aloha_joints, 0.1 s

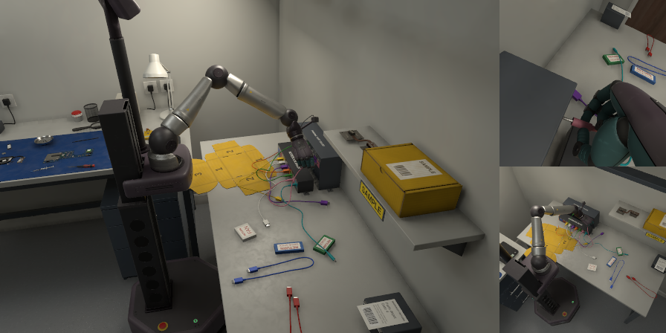R joints -35 58 -45 80 -4 43 109, 664 -44 958, 29 -1 -96, -2 -100 0, 0, tips 16 36 105, 19 55 107, 6 45 63, -10 43 56, -22 42 51. Torso joints 726. Base. Camera 201 -1341 1819, 13 84 -53, 98 -17 -4
[-0.603, 1.013, -0.786, 1.397, -0.064, 0.746, 1.896, 0.00, 0.016, 0.036, 0.105, 0.019, 0.055, 0.107, 0.006, 0.045, 0.063, -0.010, 0.043, 0.056, -0.022, 0.042, 0.051, 0.726, 0.000, 0.000, 0.000]

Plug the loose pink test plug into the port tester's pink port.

[-0.612, 1.004, -0.789, 1.413, -0.066, 0.738, 1.895, 0.00, 0.020, 0.048, 0.100, 0.022, 0.042, 0.099, 0.006, 0.045, 0.063, -0.010, 0.043, 0.056, -0.022, 0.042, 0.051, 0.726, 0.000, 0.000, 0.000]
